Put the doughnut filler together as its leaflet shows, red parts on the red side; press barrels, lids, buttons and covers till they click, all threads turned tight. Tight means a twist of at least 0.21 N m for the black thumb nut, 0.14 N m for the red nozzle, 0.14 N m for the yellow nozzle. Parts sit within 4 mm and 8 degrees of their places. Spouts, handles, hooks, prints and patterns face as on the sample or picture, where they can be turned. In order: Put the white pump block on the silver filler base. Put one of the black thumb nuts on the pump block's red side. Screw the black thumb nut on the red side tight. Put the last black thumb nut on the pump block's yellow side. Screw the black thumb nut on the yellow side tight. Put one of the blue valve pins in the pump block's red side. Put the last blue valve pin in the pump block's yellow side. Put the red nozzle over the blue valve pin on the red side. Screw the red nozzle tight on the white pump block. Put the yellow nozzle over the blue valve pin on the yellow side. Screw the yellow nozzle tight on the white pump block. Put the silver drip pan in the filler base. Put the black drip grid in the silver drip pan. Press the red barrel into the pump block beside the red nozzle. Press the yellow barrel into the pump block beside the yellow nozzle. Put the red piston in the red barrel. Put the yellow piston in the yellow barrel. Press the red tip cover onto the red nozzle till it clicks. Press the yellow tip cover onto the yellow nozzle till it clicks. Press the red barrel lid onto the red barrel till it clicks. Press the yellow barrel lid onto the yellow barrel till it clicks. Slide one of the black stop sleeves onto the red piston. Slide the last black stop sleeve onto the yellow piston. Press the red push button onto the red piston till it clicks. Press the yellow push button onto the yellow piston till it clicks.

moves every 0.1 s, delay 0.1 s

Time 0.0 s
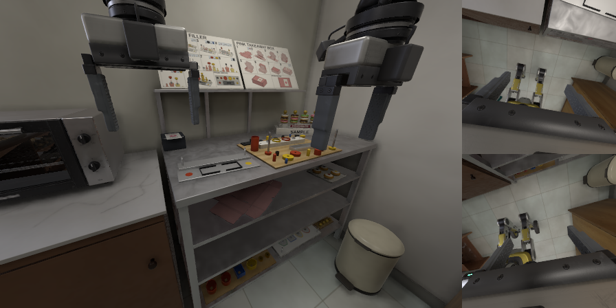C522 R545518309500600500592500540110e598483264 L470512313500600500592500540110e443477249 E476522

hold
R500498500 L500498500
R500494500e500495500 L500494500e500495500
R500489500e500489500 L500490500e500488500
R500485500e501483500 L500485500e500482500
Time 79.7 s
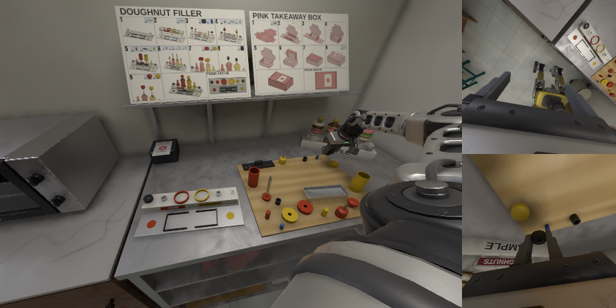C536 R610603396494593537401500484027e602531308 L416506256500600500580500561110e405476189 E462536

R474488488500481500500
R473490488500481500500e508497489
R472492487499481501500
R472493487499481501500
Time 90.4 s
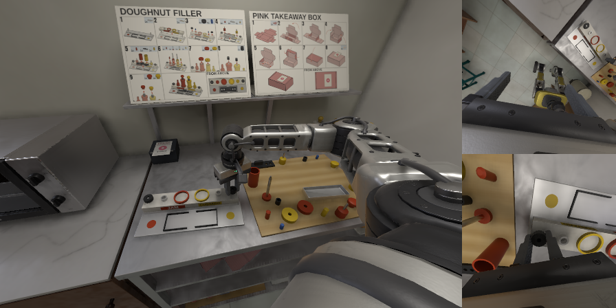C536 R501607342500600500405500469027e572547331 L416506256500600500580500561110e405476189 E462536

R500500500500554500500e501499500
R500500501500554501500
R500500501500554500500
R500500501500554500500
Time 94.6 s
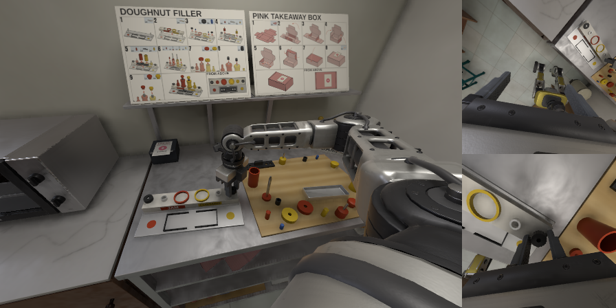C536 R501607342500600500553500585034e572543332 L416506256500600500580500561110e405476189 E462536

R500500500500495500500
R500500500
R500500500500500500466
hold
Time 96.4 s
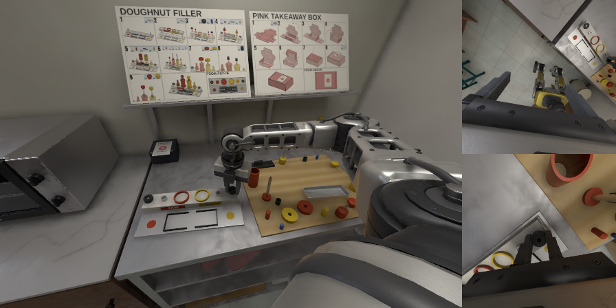C536 R501607342500600500587500450026e572544331 L416506256500600500580500561110e405476189 E462536

R500500500500555500500
R500500500500555500500
R500500500500554500500e501500500
R500500500500554500500
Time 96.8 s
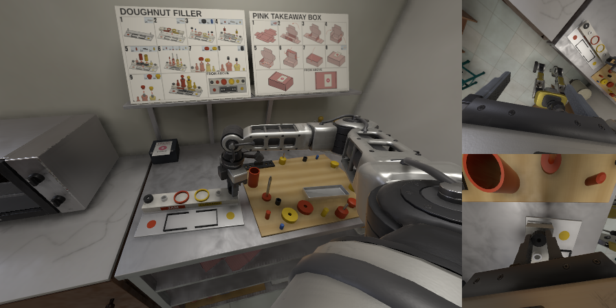C536 R501607342500600500522500402026e572545331 L416506256500600500580500561110e405476189 E462536

R500500500500555500500
R500500500500555500500
R500500500500555501500
R500500501500555501500e500498500
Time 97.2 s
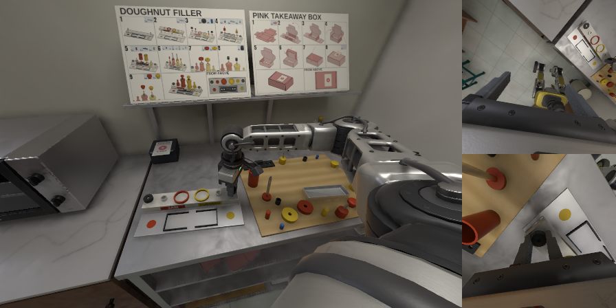C536 R501607342500600500443500418026e572546331 L416506256500600500580500561110e405476189 E462536

R500500501500555500500
R500500501500555500500
R500500500500555500500
R500500500500555500500
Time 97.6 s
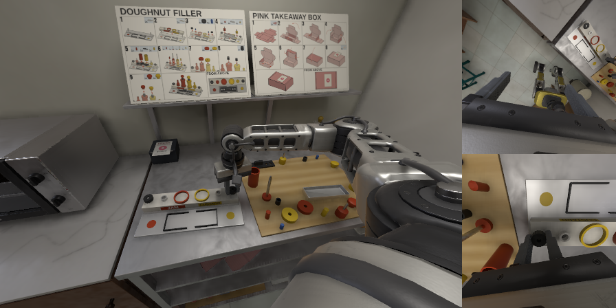C536 R501607342500600500401500486026e572547331 L416506256500600500580500561110e405476189 E462536

R500500500500555500500
R500500501500555500500
R500500501500555500500
R500500501500553500500
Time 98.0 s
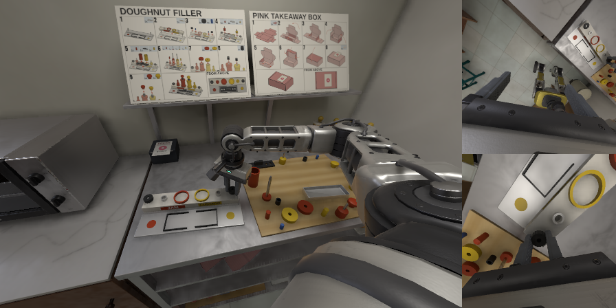C536 R501607342500600500423500564026e572548331 L416506256500600500580500561110e405476189 E462536

R500500501500542500500e501499500
R500500500500529500510
R500500500500515500507
R500500500500505500500
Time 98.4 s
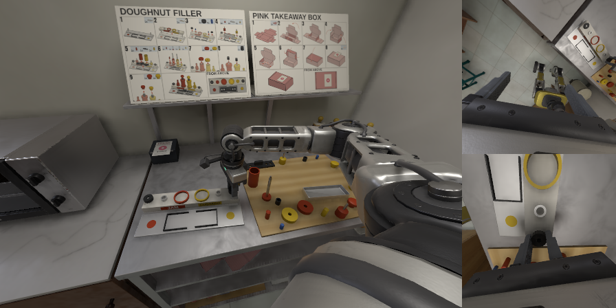C536 R501607342500600500468500595036e572548331 L416506256500600500580500561110e405476189 E462536

hold
hold
hold
R500500500500480500500
R500500500500460500500
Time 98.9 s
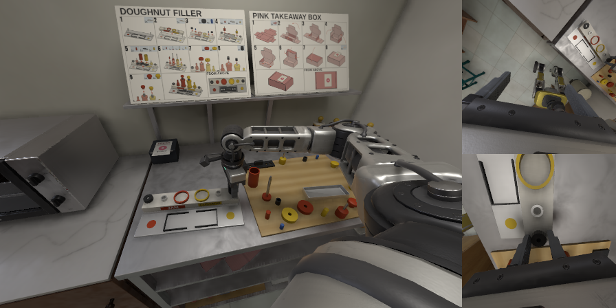C536 R501607342500600500467500594033e572548331 L416506256500600500580500561110e405476189 E462536

R500500500500451500500
R500500500500447500500
R500500500500445500500
R500500500500445500500
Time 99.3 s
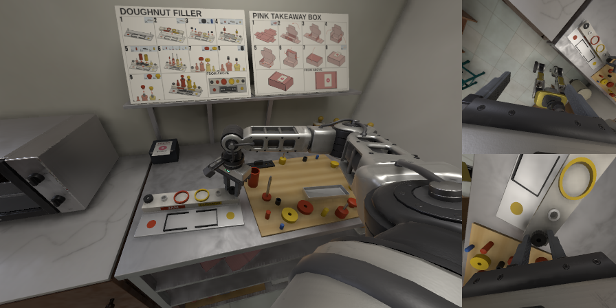C536 R501607342500600500411500546033e572548331 L416506256500600500580500561110e405476189 E462536

R500500500500445500500e501495501
R500500500500445500500
R500500500500446500500
R500500500500446500500
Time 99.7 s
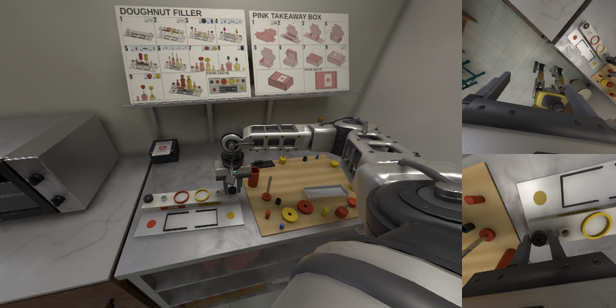C536 R501607342500600500406500465033e572546331 L416506256500600500580500561110e405476189 E462536

R500500500500445500500
R500500500500445500500
R500500500500445500500
R500500500500445500500e500495501
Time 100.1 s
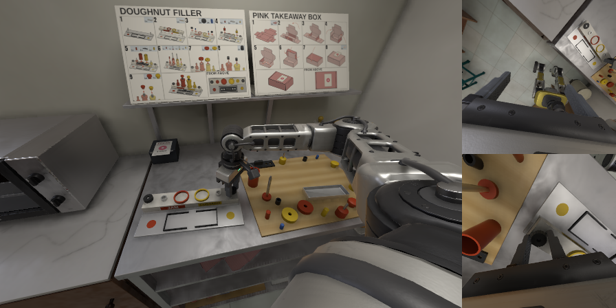C536 R501607342500600500462500407033e572546331 L416506256500600500580500561110e405476189 E462536

R500500500500445500500
R500500500500445500500
R500500500500445500500
R500500500500446500500
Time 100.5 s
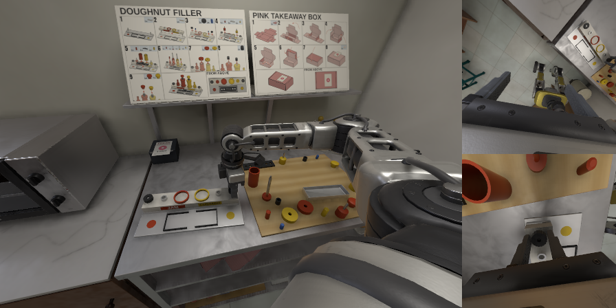C536 R501607342500600500543500410033e572544331 L416506256500600500580500561110e405476189 E462536

R500500500500446500500
R501500500500445500500
R501500500500445500500
R500500500500445500500e499495501
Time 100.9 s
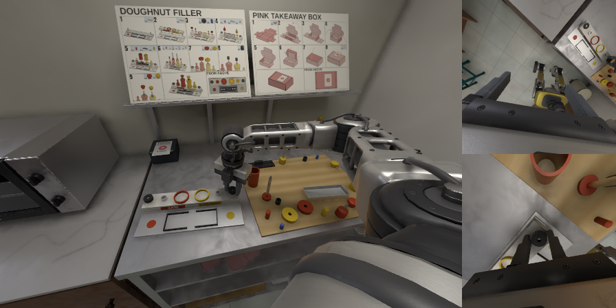C536 R501607342500600500595501470033e572544331 L416506256500600500580500561110e405476189 E462536

R499500500500445499500
R500500501500445500500
R500500500500445500500
R500500500500448500500
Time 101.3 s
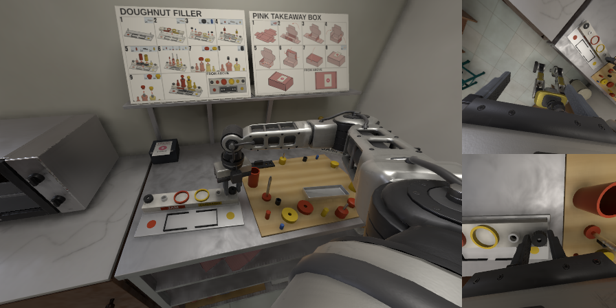C536 R501607342500600500586500550033e572543332 L416506256500600500580500561110e405476189 E462536

R500500500500458500500
R500500500500471500500
R500500500500485500500
R500500500500495500500
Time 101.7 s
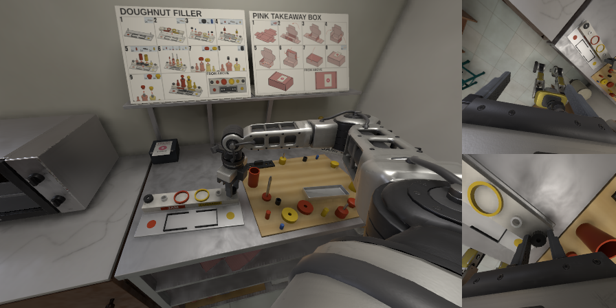C536 R501607342500600500547500588033e572543332 L416506256500600500580500561110e405476189 E462536

hold
R500500500500500500467
hold
hold
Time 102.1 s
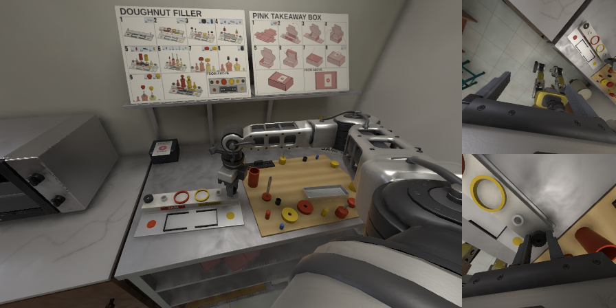C536 R501607342500600500545500589026e572543332 L416506256500600500580500561110e405476189 E462536

hold
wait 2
R500500500500520500500
R500500500500540500500
R500500500500549500500
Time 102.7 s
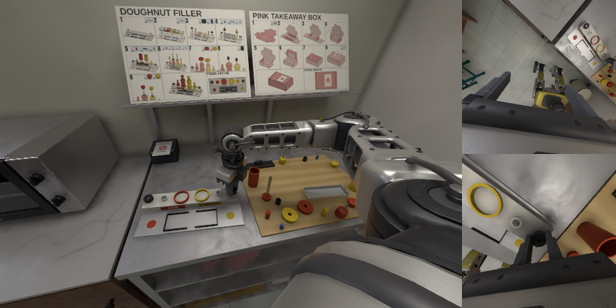C536 R501607342500600500569500572026e572543332 L416506256500600500580500561110e405476189 E462536

R500500500500553500500e498498501
R500500500500555500500
R500500500500555500500
R500500500500555500500
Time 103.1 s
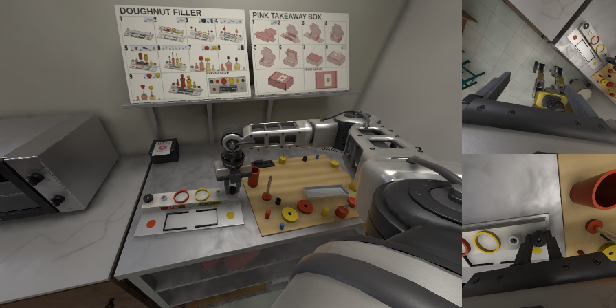C536 R501607342500600500600500500026e572543332 L416505256500600500580500561110e406476189 E462536

R500500500500555500500
R500500500500555500500
R500500500500555500500
R500500500500554500500
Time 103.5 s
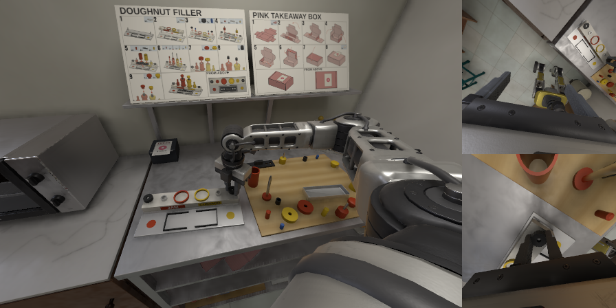C536 R501607342500600500567500426026e572544331 L416505256500600500580500561110e405476189 E462536

R500500500500554500500
R500500500500555500500e500499500
R500500500500555500500
R500500500500555500500
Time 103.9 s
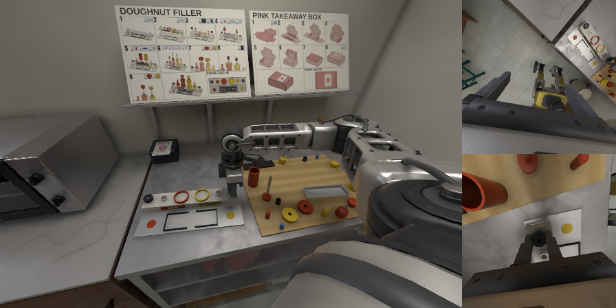C536 R501607342500600500492500400026e572545331 L416506256500600500580500561110e405476189 E462536

R500500500500555500500
R500500500500555500500
R500500500500555500500
R500500500500555501500
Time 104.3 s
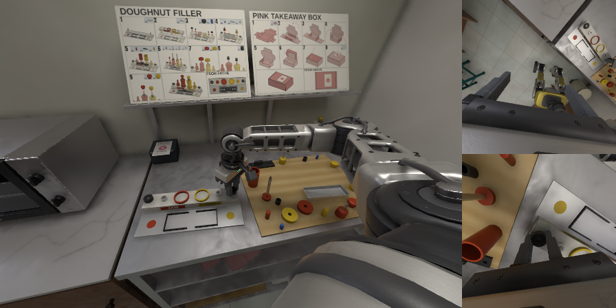C536 R501607342500600500421500439026e572547331 L416506256500600500580500561110e405476189 E462536

R500500500500555501500e500499500
R500500500500555500500
R500500500499555500500
R500500500500555500500
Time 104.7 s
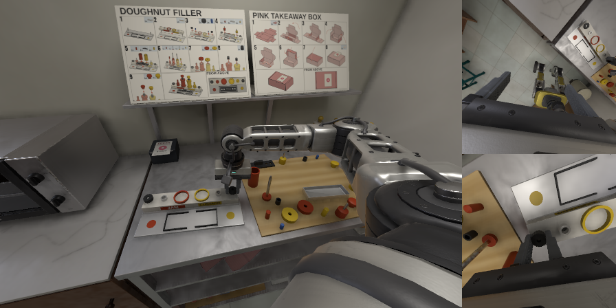C536 R501607342500600500401500517026e572547331 L416506256500600500580500561110e405476189 E462536

R500500500500555500500
R500500500500555500500
R500500500500553500500
R500500500500542500500
